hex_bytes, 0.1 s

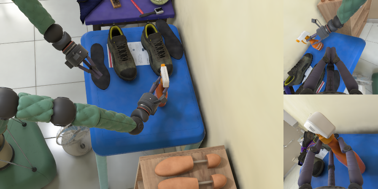R 173 1359 813, 48 6 87, 87 10 -49, 48. L -97 1249 779, 74 47 -48, -54 0 -84, 2. Camera 2207, 6 87 49, 100 -6 0

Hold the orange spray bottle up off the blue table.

8317F57F4800800800A4A800800800800800800FFA
